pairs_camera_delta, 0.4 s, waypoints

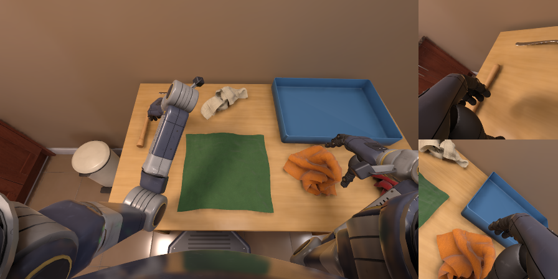R 361 66 523, 0 50 86, 0 -86 50, 96, tips 15 -12 123, 21 106 124, 4 106 125, -13 107 122, -28 104 102. L -150 -74 693, 1 50 87, 80 52 -30, 68, tips 15 -8 125, 21 -90 126, 4 -91 125, -12 -91 121, -28 -92 108. Base. Head 0 60. Camera 1522, 0 -50 -87

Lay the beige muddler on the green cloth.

R: position x=+1 y=+1 z=+1 rotation rx=+0.0 ry=+0.0 rz=-0.1 | L: position x=-60 y=-4 z=+14 rotation rx=-0.2 ry=-8.2 rz=-13.3 grip=-6 thumb thumb_x=+0 thumb_y=+1 thumb_z=-1 index index_x=+0 index_y=+3 index_z=-1 middle middle_x=+0 middle_y=+5 middle_z=+0 ring ring_x=+0 ring_y=+4 ring_z=+0 little little_x=+0 little_y=+3 little_z=+1 | base forward=+0 left=+0 turn_left=+0.0
